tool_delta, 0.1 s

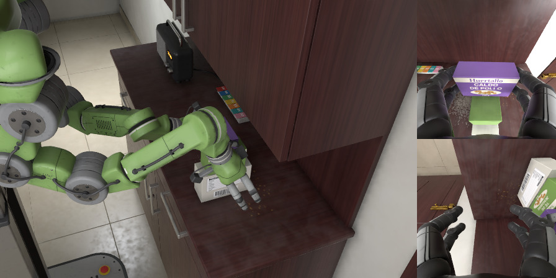R 107 837 752, 39 91 15, -37 0 93, 84, tips 18 -50 146, 18 50 147, -18 50 146, -18 -50 147. L 65 833 941, 85 42 33, 36 0 -93, 94, tips 18 55 147, 18 -56 147, -18 -56 147, -18 55 147. Camera 1942, 2 67 74, 100 -3 0

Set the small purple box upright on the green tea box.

R500500500500500500499t500501500i500500500r500500500 L499500500500500500485t500484500i500527500m500525500r500472499
